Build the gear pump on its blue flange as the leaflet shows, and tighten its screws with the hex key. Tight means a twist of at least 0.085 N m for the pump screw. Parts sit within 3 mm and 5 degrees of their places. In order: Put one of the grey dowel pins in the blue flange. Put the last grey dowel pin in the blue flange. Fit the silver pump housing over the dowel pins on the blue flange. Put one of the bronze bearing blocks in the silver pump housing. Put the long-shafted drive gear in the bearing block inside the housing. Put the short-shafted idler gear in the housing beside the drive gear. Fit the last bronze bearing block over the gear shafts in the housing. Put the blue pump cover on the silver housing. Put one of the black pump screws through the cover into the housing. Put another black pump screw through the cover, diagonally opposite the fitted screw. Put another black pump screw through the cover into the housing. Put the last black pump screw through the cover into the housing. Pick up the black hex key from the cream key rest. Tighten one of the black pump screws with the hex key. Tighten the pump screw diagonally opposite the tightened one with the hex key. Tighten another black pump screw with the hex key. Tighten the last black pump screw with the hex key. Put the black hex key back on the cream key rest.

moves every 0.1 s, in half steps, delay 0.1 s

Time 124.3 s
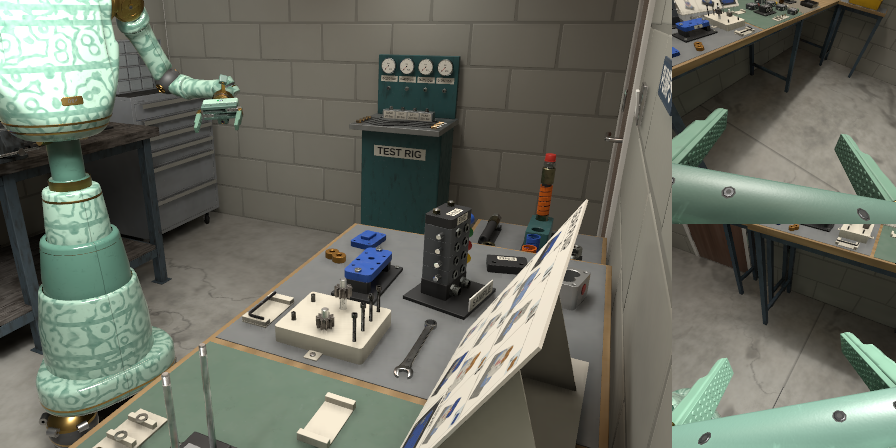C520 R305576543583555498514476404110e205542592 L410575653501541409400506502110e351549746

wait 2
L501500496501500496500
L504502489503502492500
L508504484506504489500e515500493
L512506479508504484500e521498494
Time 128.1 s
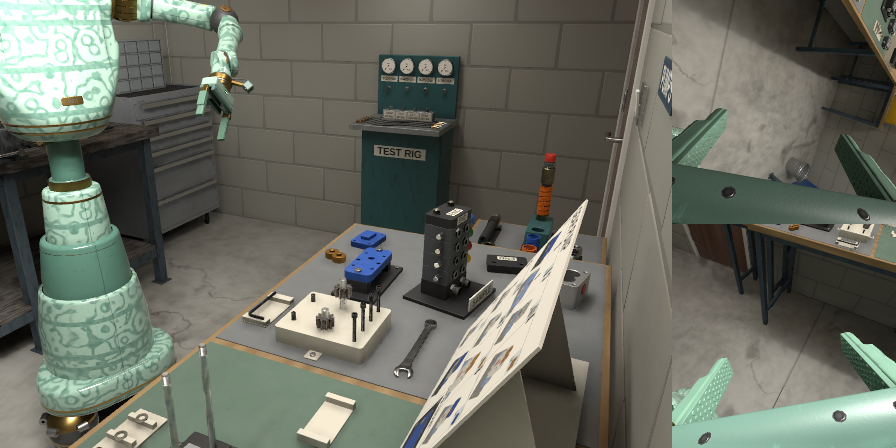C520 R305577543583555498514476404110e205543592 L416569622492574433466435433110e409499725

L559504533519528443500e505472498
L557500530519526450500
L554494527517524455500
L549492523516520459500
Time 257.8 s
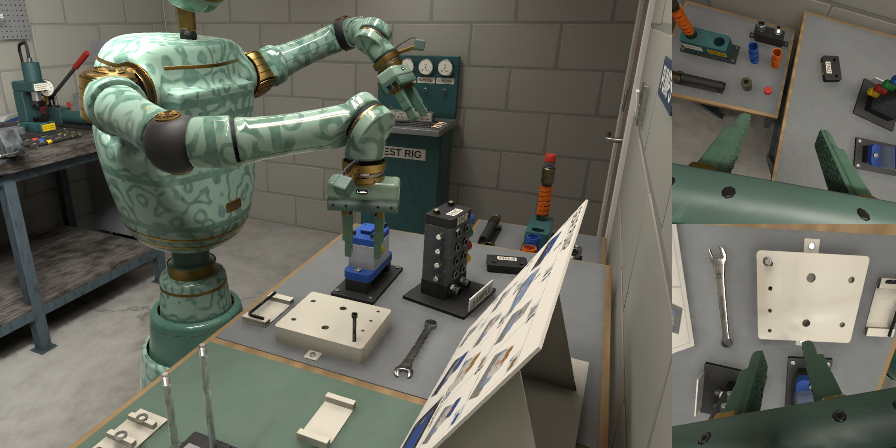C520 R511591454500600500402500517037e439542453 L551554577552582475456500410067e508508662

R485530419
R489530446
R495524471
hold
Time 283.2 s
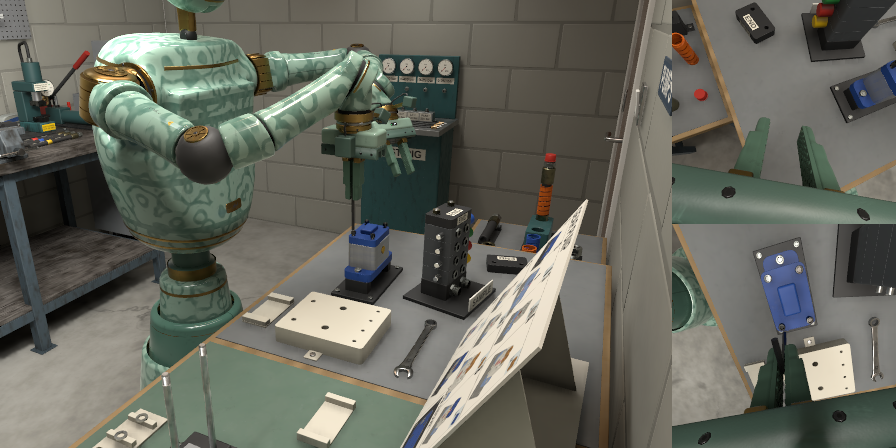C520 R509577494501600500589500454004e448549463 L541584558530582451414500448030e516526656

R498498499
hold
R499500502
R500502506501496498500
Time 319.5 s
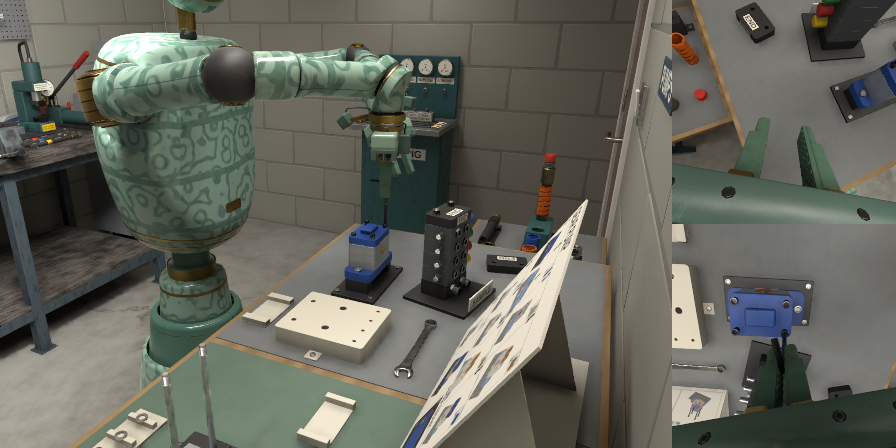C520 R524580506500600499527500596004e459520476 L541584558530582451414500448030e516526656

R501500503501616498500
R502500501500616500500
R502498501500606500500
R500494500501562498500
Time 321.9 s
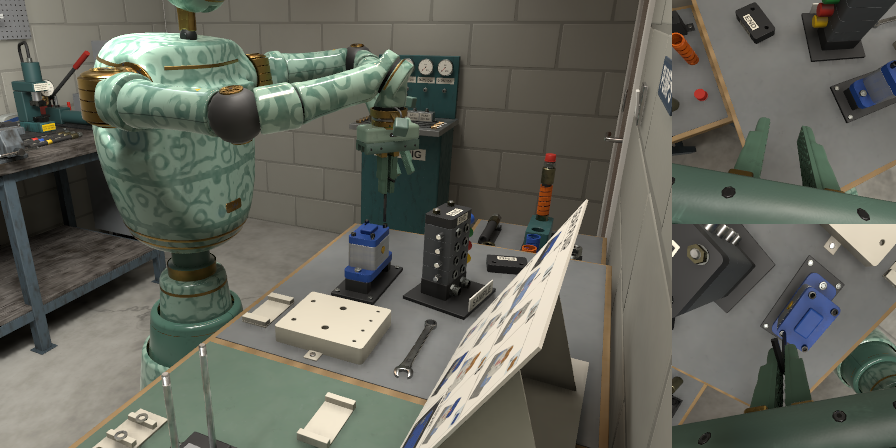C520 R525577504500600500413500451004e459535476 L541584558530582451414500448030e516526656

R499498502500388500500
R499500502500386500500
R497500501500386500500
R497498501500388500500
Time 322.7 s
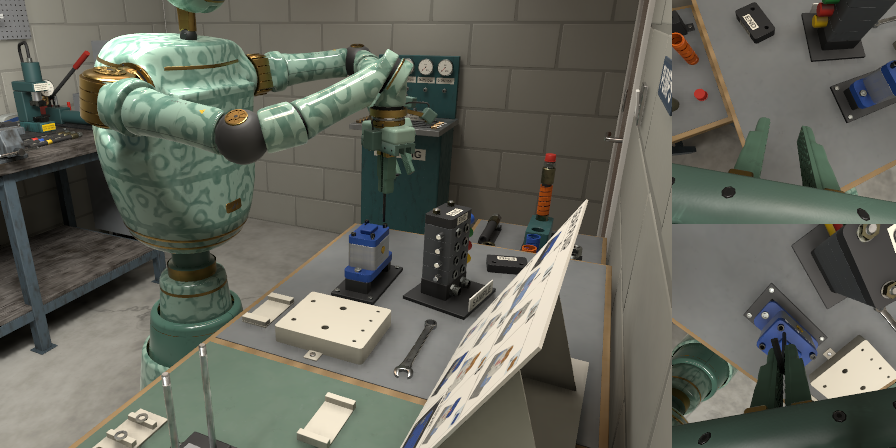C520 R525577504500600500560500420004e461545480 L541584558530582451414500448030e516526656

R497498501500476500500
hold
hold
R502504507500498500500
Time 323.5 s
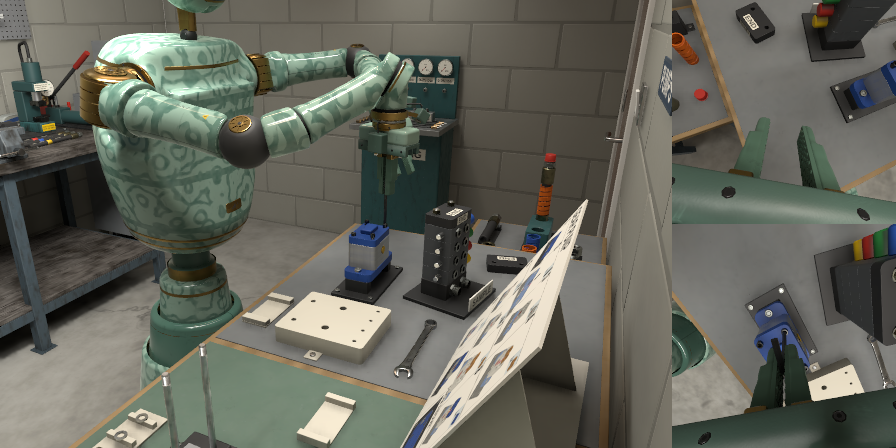C520 R525579506500600500576500435004e461548482 L541584558530582451414500448030e516526656

R498504499
R497504501
R497504501500508500500
R500502500500550500500
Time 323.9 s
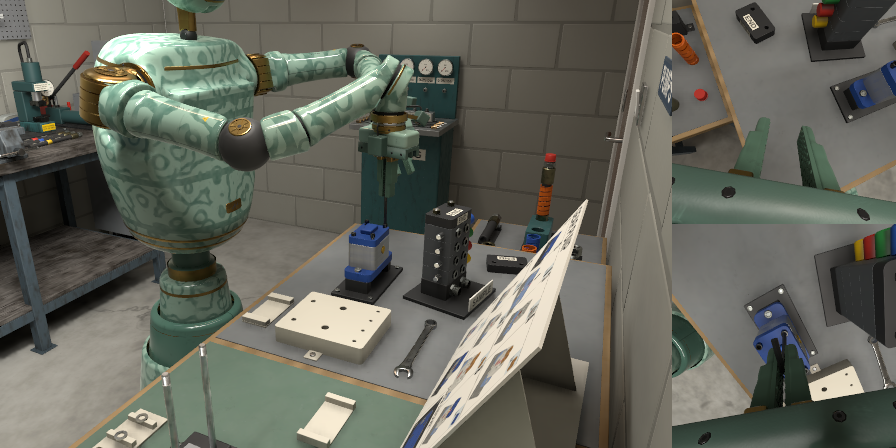C520 R525580506500600500575500434004e461549482 L541584558530582451414500448030e516526656

R501502498500594500500
R501502498502614501500
R499502497500616500500
R499502497500618500500
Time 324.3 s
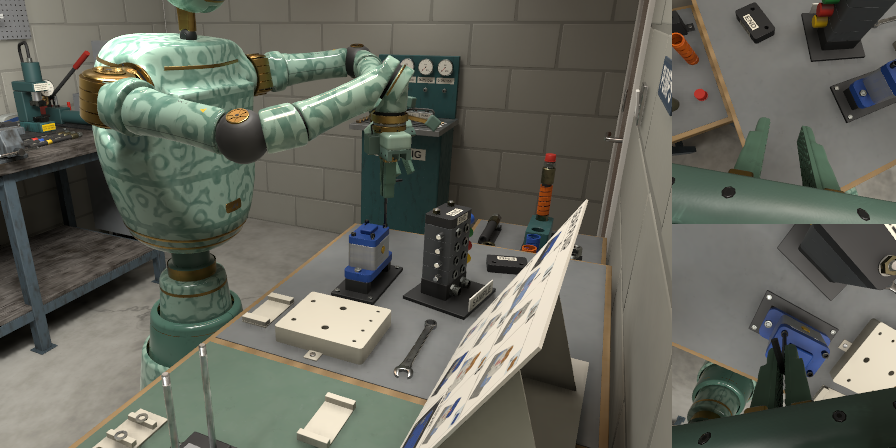C520 R526580506500600500516500401004e461545480 L541584558530582451414500448030e516526656

R499502497500618500500
R499502497500618500500
R496502499499616502500
R496502499499618502500
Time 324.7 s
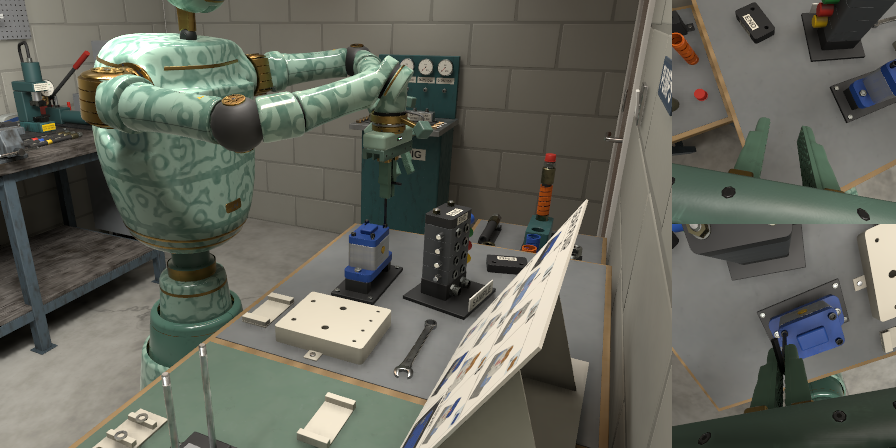C520 R526580505501600500434501425004e460539477 L541584558530582451414500448030e516526656

R496502499500618500500
R496502499500616500500
R496502499502614501500
R497502501501618503500
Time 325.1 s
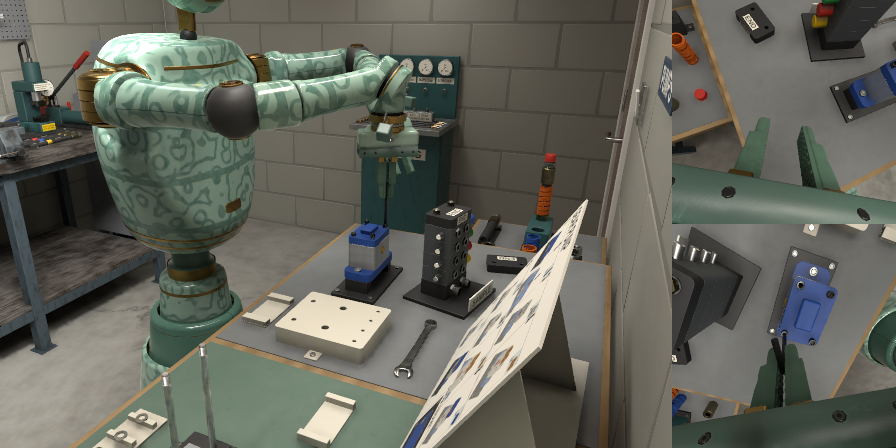C520 R525580505501600500400501504004e459533475 L541584558530582451414500448030e516526656

R497502501499616502500
R497500503500618500500
R497500503500618500500
R499500504500616500500
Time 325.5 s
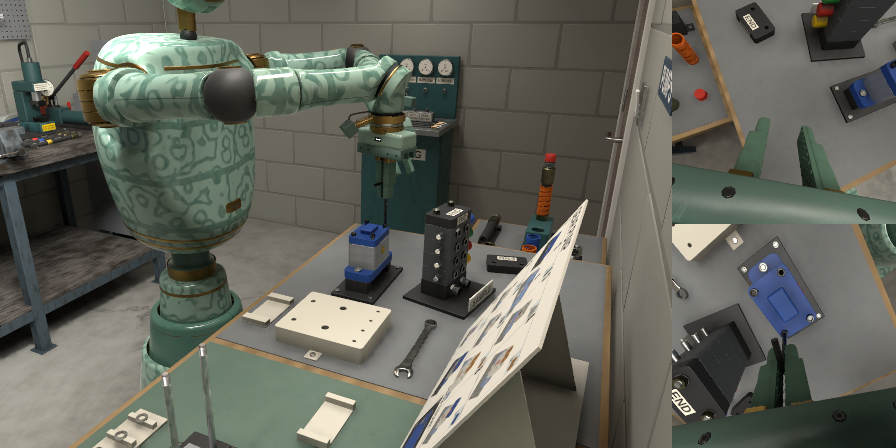C520 R524580505501600500450501587004e459525475 L541584558530582451414500448030e516526656

R499500502502614501500
R499500502502616501500
R499500502500618500500
R501500503500618500500
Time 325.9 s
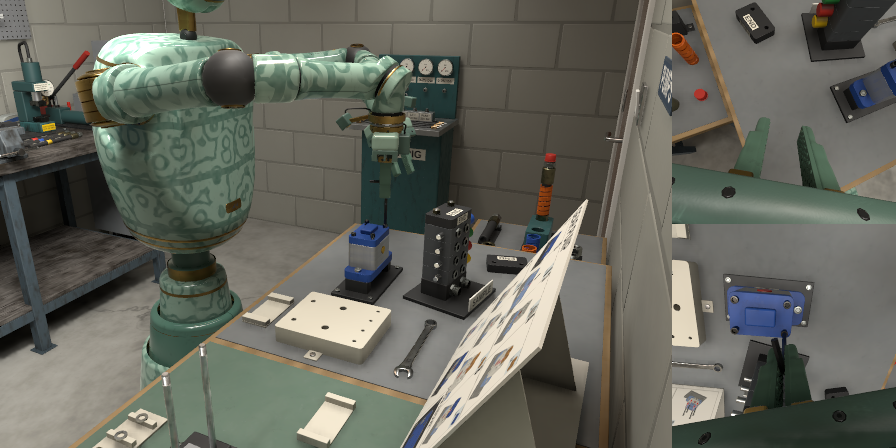C520 R524580506500600500525500597004e458521476 L541584558530582451414500448030e516526656

R501500503500616500500e501464517
R501500503500618500500
R501500503500608500500
R500496500501562498500
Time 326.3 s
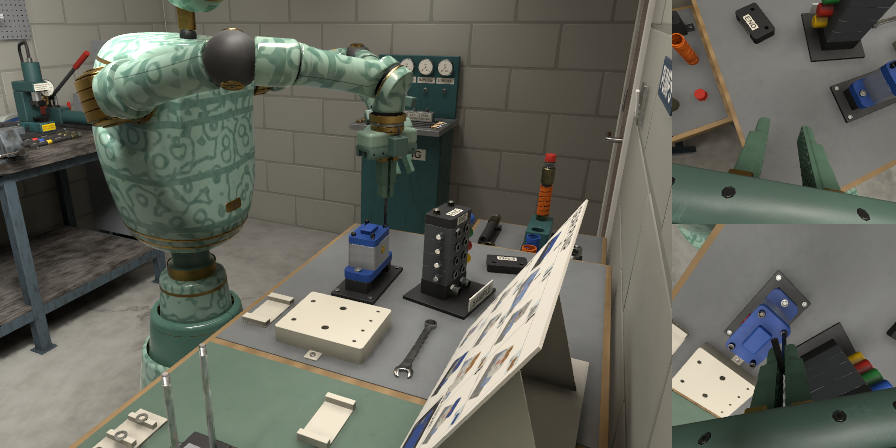C520 R525580506500600500594500534004e459512480 L541584558530582451414500448030e516526656

R500492500501510498500
R500486500500480500500
R498486499500462500500
R498492499500432500500
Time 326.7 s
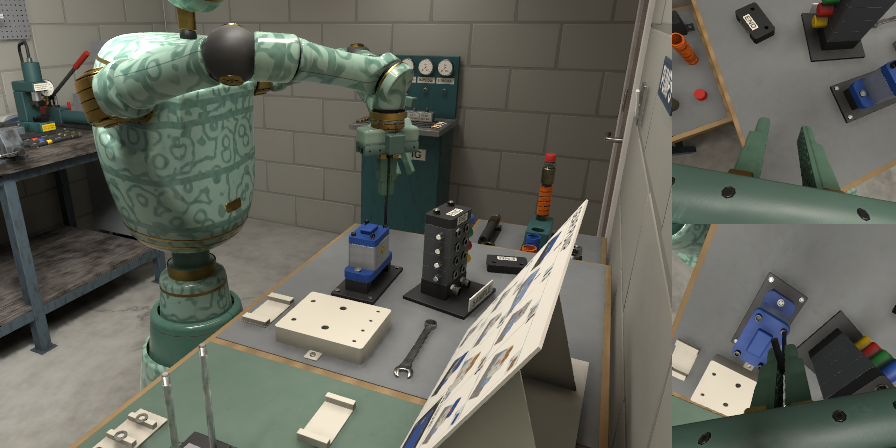C520 R525578506500600500591500541004e458512480 L541584558530582451414500448030e516526656

R496498499500402500500
R497500497500390500500
R497500497500388500500
R497498497498388499500
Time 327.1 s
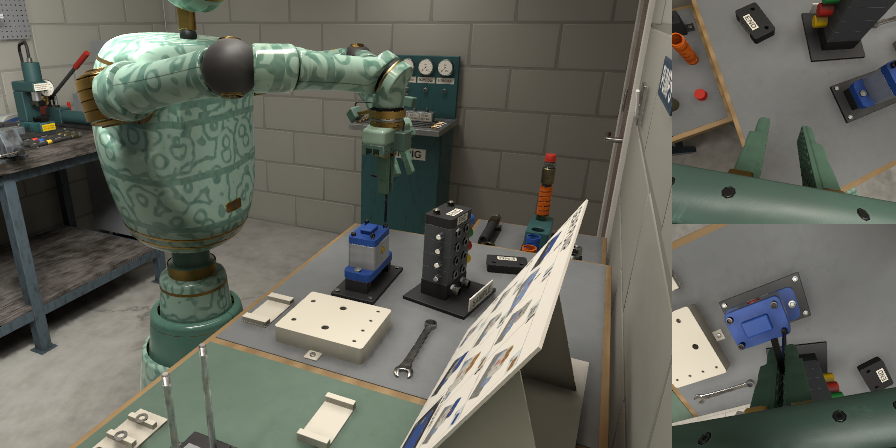C520 R524578506500600500535500594004e458518476 L541584558530582451414500448030e516526656

R497498497498386499500e501524492
R499498497500388500500
R499500497500388500500
R499500497498388499500
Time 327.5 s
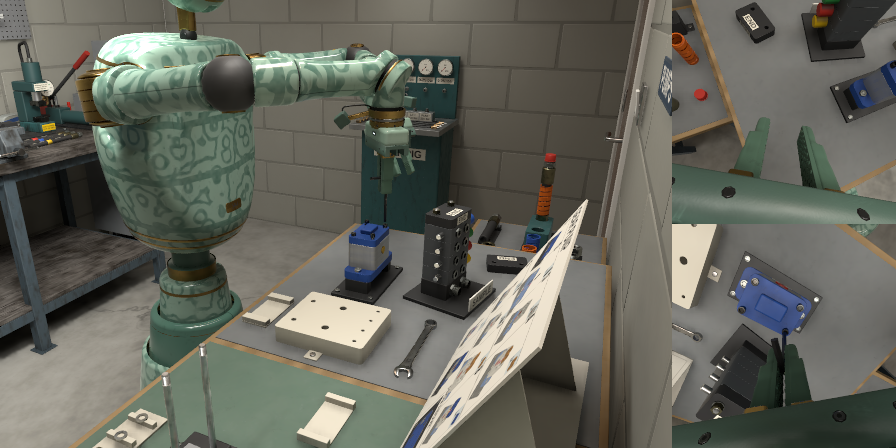C520 R524578505500600500462500593004e458523475 L541584558530582451414500448030e516526656

R499500497498388499500
R501498498500388500500
R501498498500386500500
R501500498498388499500
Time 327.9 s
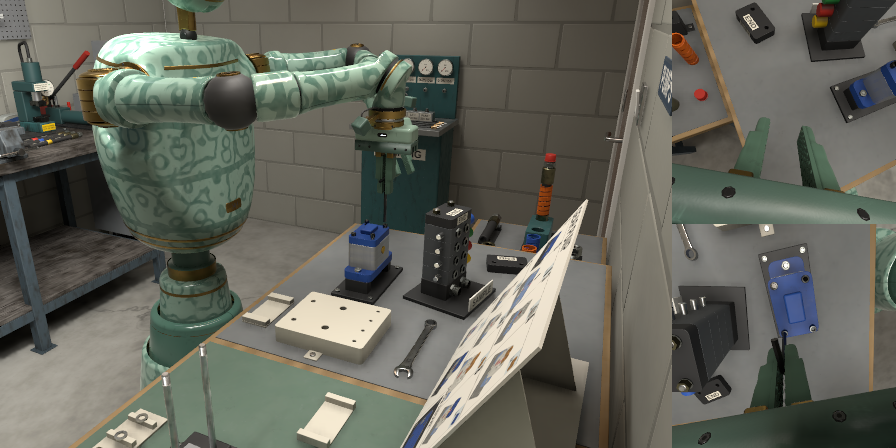C520 R524578504500600501402500521004e459531474 L541584558530582451414500448030e516526656

R500500500498388499500
R500498500500388500500
R500498500500388500500
R500500500500388500500
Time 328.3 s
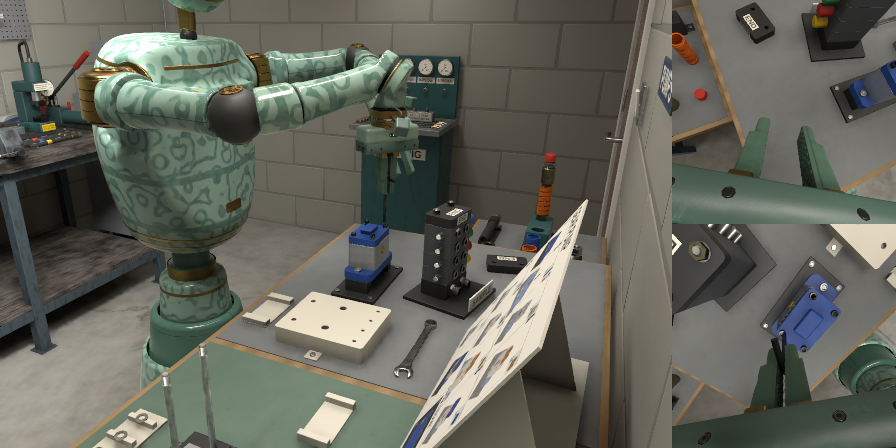C520 R525578504500600500414500449004e459535475 L541584558530582451414500448030e516526656

R500500500500388500500
R499500502500388500500
R499500502501386498500
R497498501501388498500
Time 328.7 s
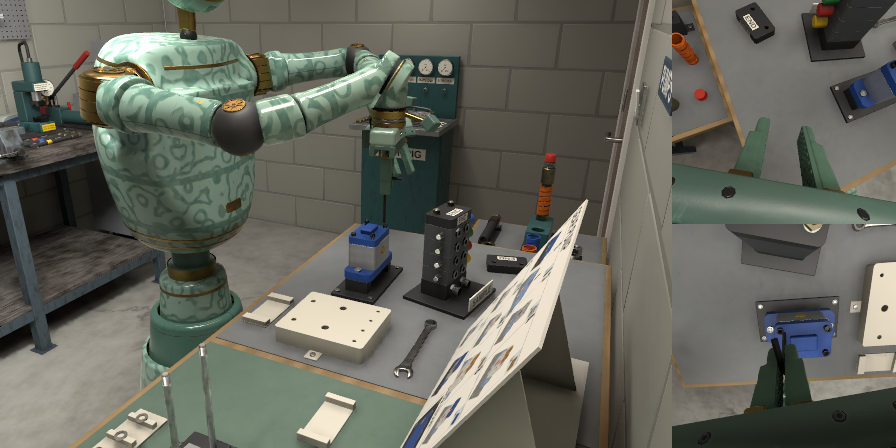C520 R525578504500600500482500402004e460541478 L541584558530582451414500448030e516526656

R497498501498388499500e503516510
R497500501498388499500
R497498501500396500500
R497498501500434500500
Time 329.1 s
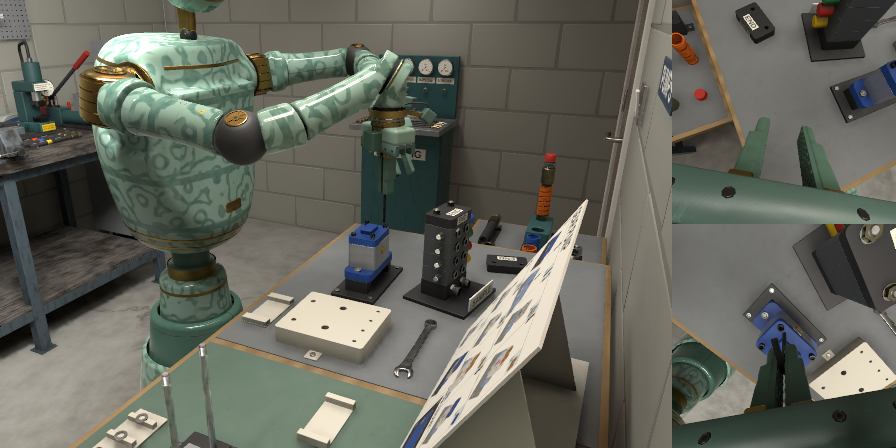C520 R525578504500600500561500421004e461545480 L541584558530582451414500448030e516526656

R497498501500476500500
hold
R500500500
hold
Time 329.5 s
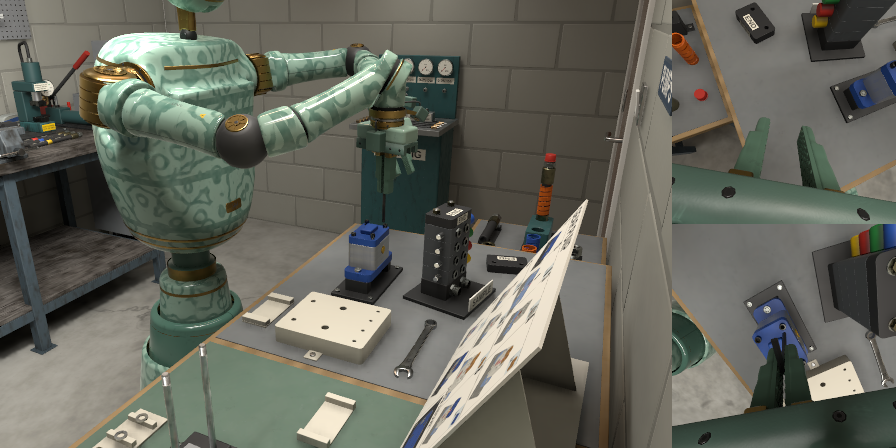C520 R525577504500600500575500434004e461547481 L541584558530582451414500448030e516526656

hold
R502502507500498500500
R505506510
R504508508
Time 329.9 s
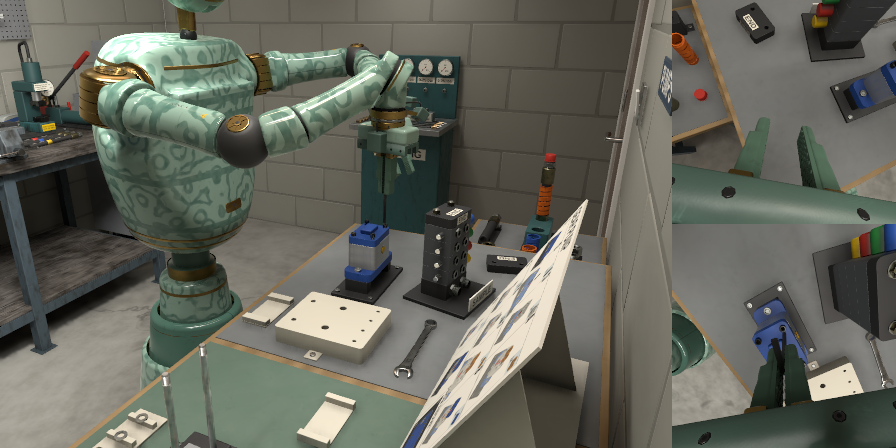C520 R525578506500600500576500435004e461548482 L541584558530582451414500448030e516526656

R501506503
R500506500
R499504502
R500506500
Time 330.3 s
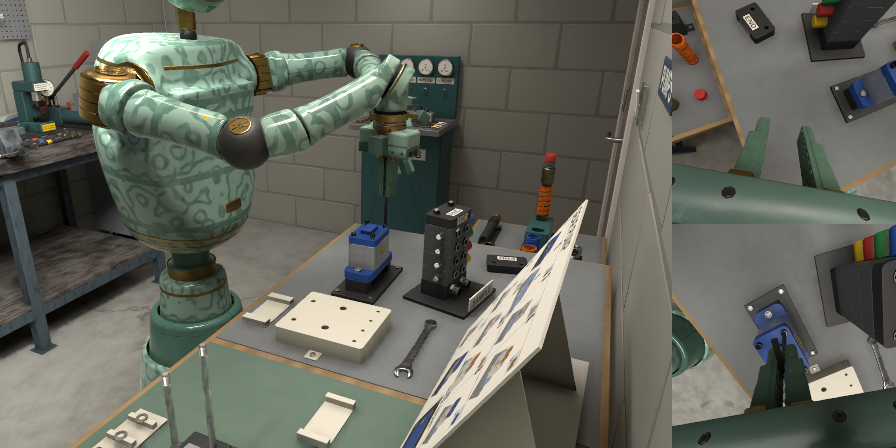C520 R526580506500600500576500435004e461548483 L541584558530582451414500448030e516526656

R500504500500506500500
R500502500501548498500
R501502498501594498500
R501502498500614500500
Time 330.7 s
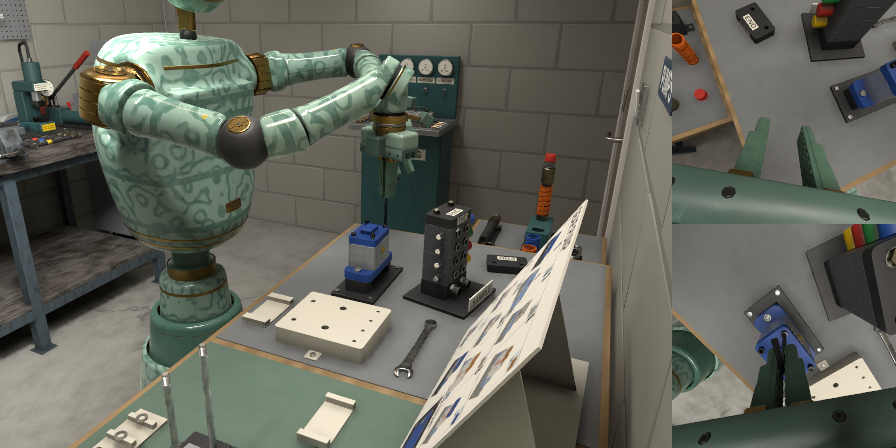C520 R526580506501600500558500419004e461548482 L541584558530582451414500448030e516526656

R501502496499618502500
R499502497500618500500
R499502497500618500500
R499502497500618500500
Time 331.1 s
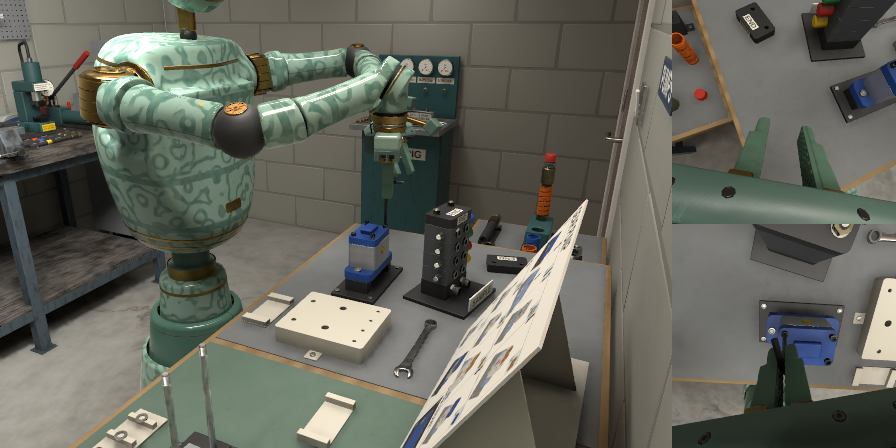C520 R526580505501600500462501407004e460541478 L541584558530582451414500448030e516526656

R499502497500618500500
R498502499500616500500
R498502499500616500500
R498502499500616500500
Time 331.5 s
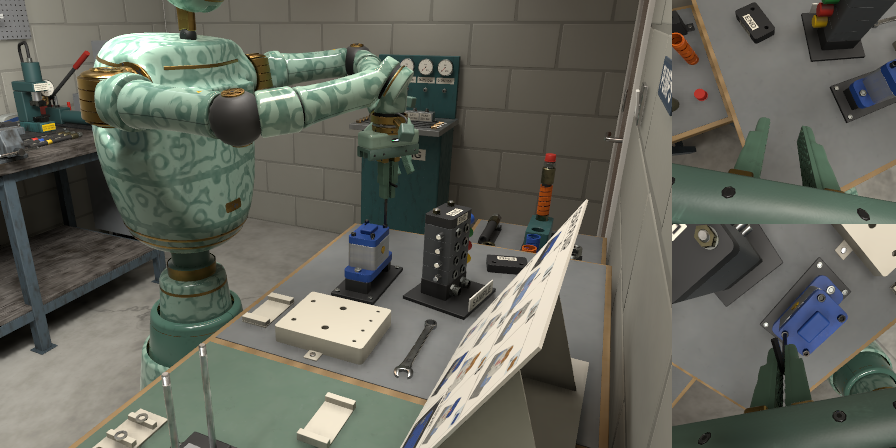C520 R525580505501600500408501460004e460536476 L541584558530582451414500448030e516526656

R498502499500618500500
R497502501500618500500
R497502501500618500500
R497502501502616501500
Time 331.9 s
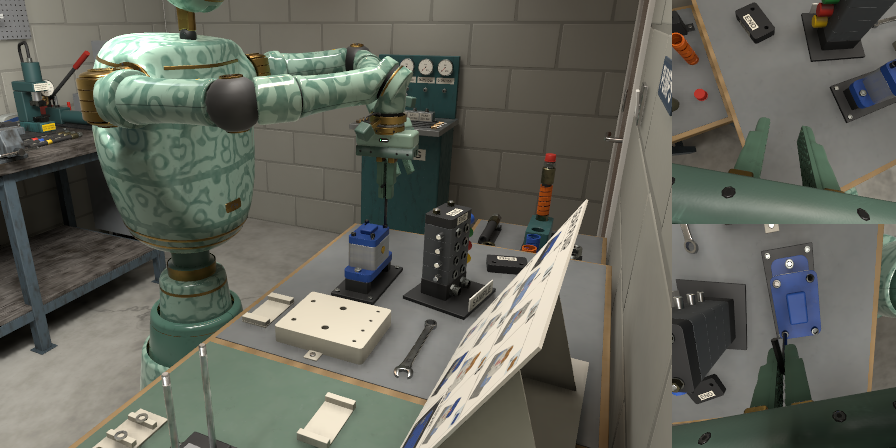C520 R525580505500600499412501547004e459530475 L541584558530582451414500448030e516526656

R499502502502616501500
R499502502500618500500
R501502504498616499500
R501500503501616498500
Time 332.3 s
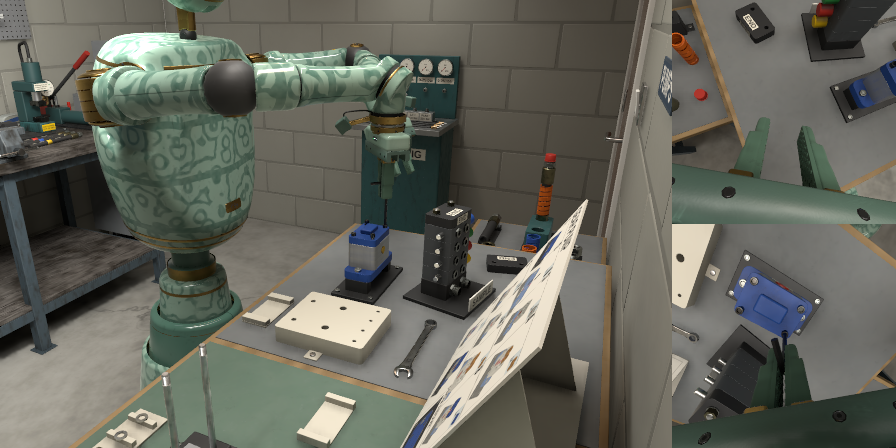C520 R524580505500600500480500598004e459524476 L541584558530582451414500448030e516526656

R501500503501618498500e496462507
R501500503501618498500
R501500503500616500500
R504500501500618500500
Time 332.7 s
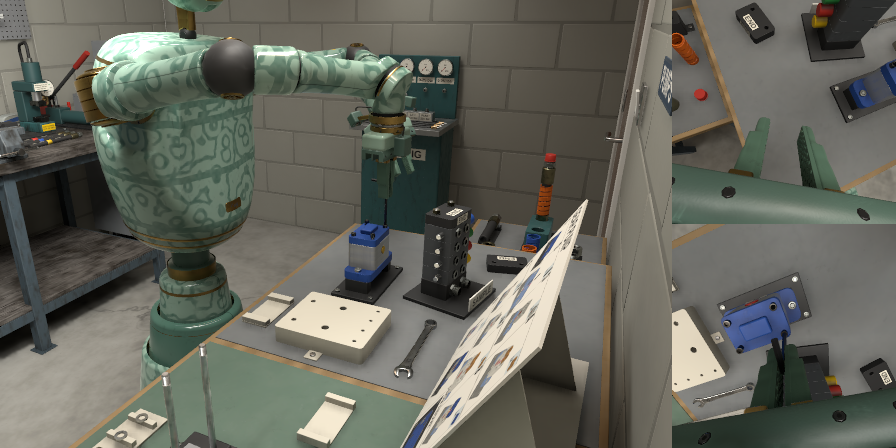C520 R525580506500600500564500577004e459517477 L541584558530582451414500448030e516526656

R504500501500608500500
R502496501499562497500
R500492500499512497500
R500488500501480498500
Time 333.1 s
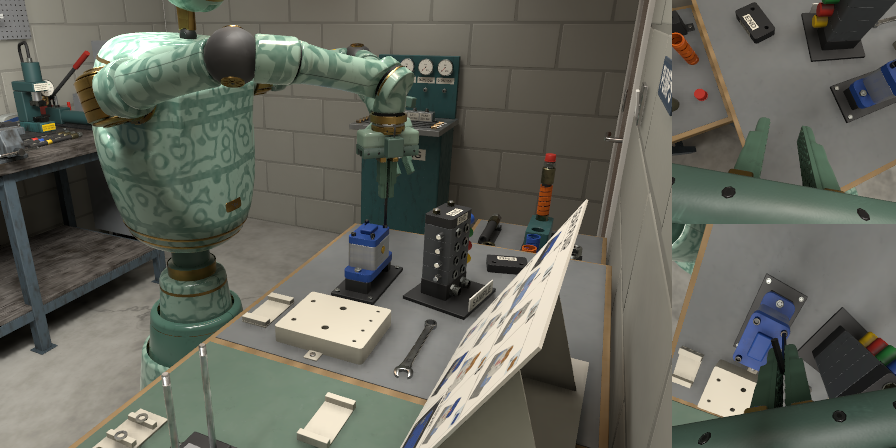C520 R525580506500600500596500527004e459512480 L541584558530582451414500448030e516526656

R500488500500462500500
R498492499500430500500
R496496499500402500500
R497498497500390500500
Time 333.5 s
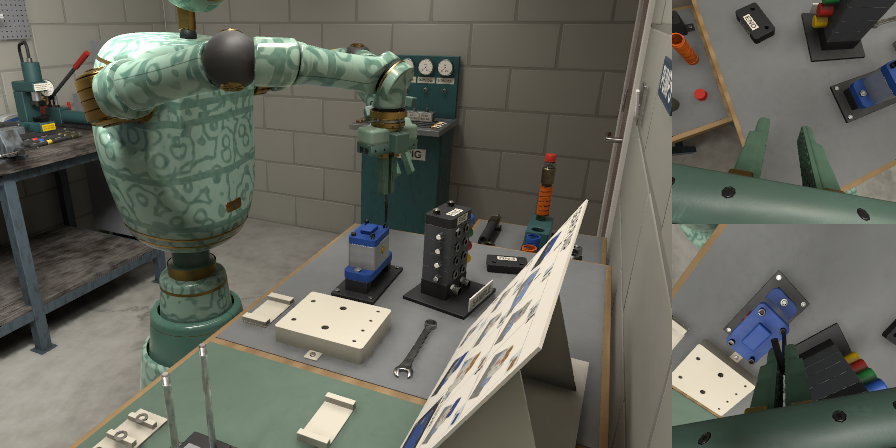C520 R525578506500600500578499563004e458514479 L541584558530582451414500448030e516526656

R498498495498388499500e499522489
R497500497498388499500
R496500499500388500500
R499500497500388500500
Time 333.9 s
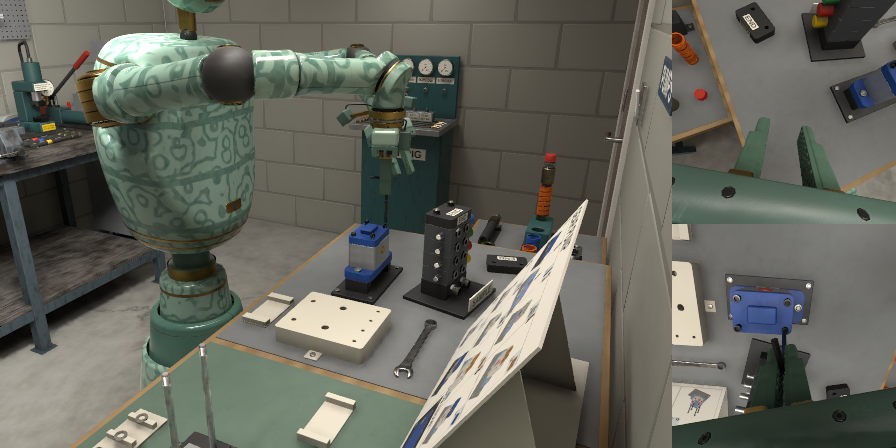C520 R525578505500600500504500600004e458519476 L541584558530582451414500448030e516526656

R499500496500388500500
R499498497498388499500
R499498497498388499500
R501498498498388499500
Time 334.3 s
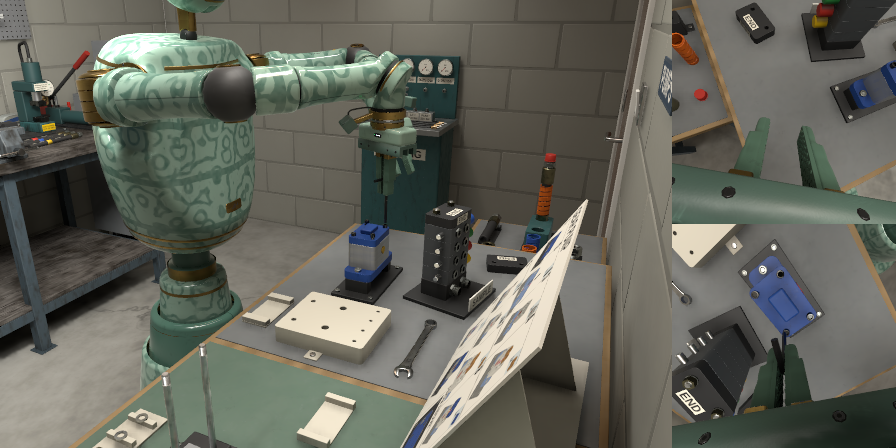C520 R525578505501600500427500569004e458526474 L541584558530582451414500448030e516526656

R501500498500388500500
R500500500500386500500
R500500500498386499500
R500498500498386499500
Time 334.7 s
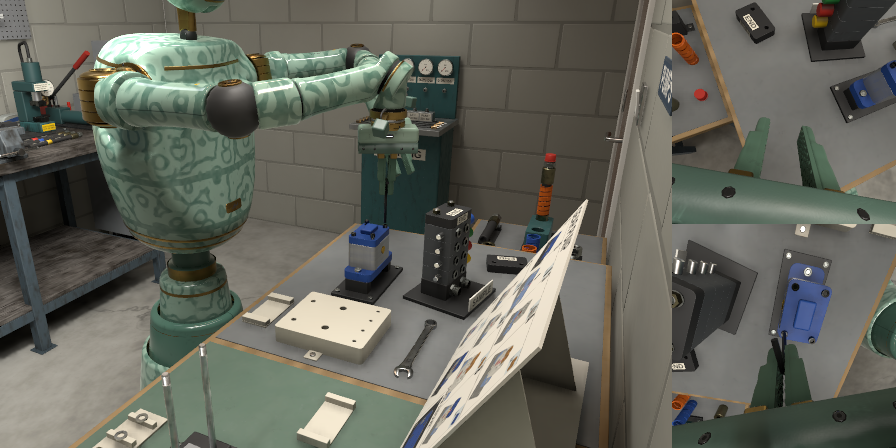C520 R525578504500600500400500491004e459533475 L541584558530582451414500448030e516526656

R500498500500386500500
R500500500500388500500
R500500500500388500500
R499500502500386500500
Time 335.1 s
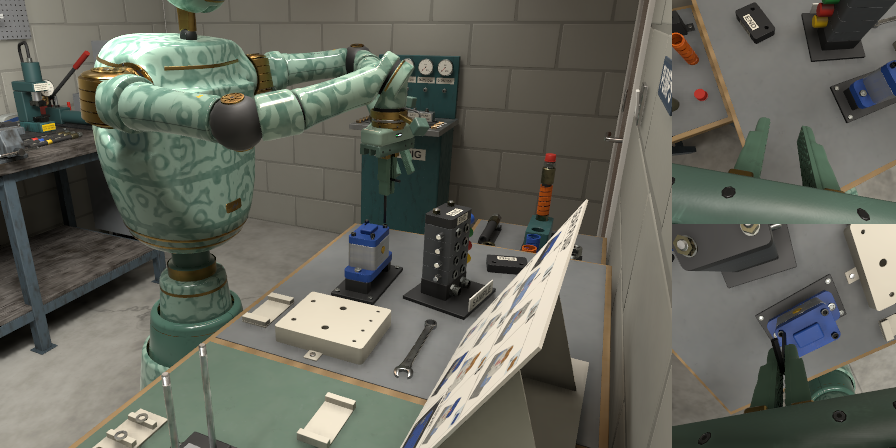C520 R525578504500600500442500419004e460538476 L541584558530582451414500448030e516526656

R499500502500386500500
R499498502499388497500
R497498501501388498500
R497500501500388500500e500512506
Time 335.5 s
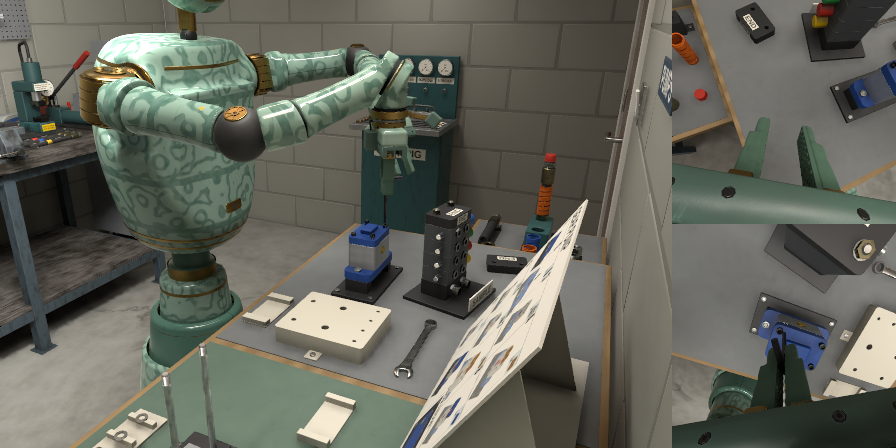C520 R525578504501600500524500403004e460544479 L541584558530582451414500448030e516526656

R497500501500396500500
R497498501500434500500
hold
R498498499500496500500
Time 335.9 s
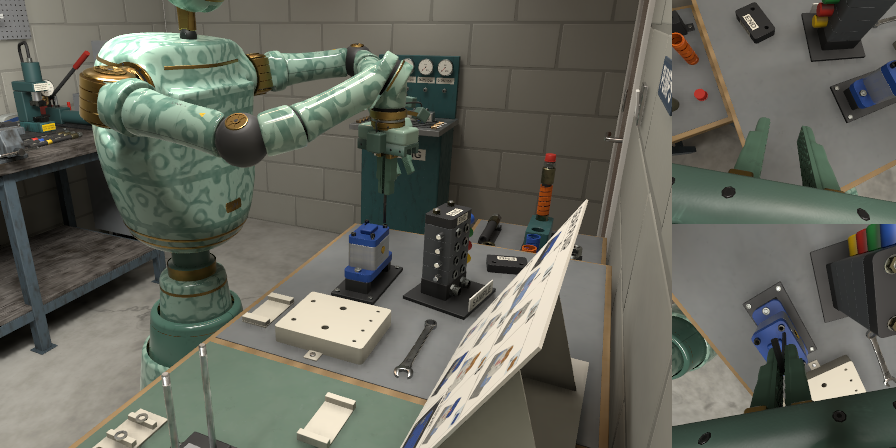C520 R525578504500600500575500434004e461547480 L541584558530582451414500448030e516526656

hold
hold
R502504507
R502506511
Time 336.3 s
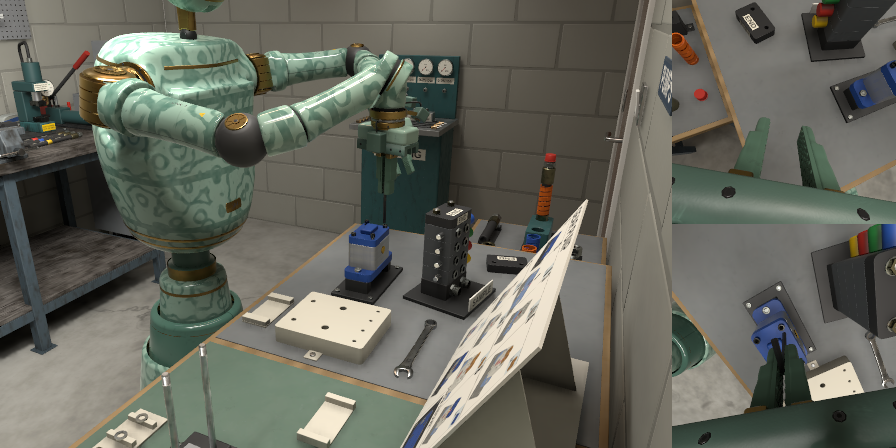C520 R525578504500600500575500434004e461547480 L541584558530582451414500448030e516526656

R501506509498498499500
R501506504
R499506502500500500500
R498504499
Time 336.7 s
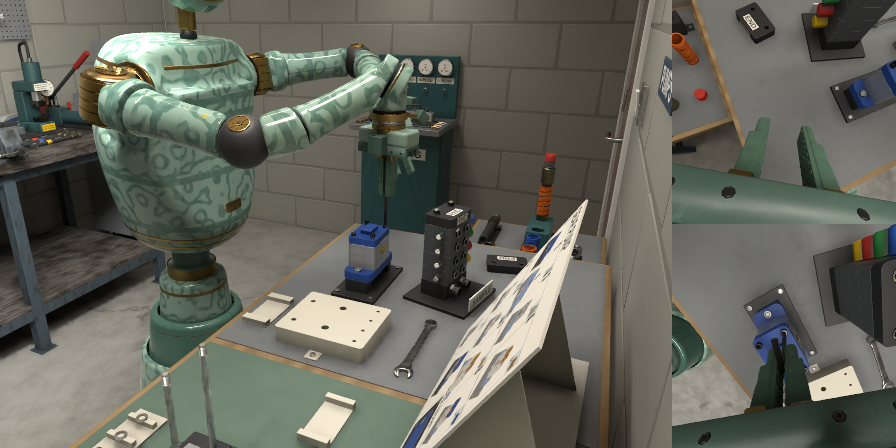C520 R526580506500600500576500435004e461548482 L541584558530582451414500448030e516526656

R498504499
R498504499500508500500
R500502500500548500500
R501502498499590502500
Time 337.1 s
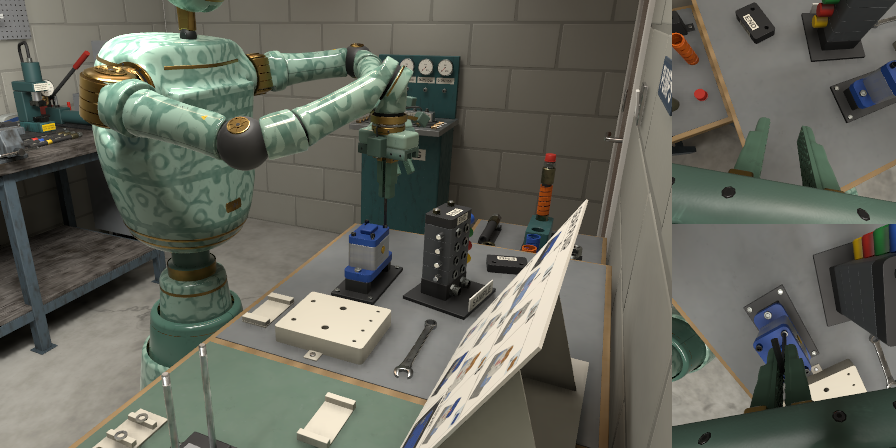C520 R525580506501600500571500430004e461548482 L541584558530582451414500448030e516526656

R501502498499612502500
R499500497500614500500
R499500497500614500500
R499500497500614500500
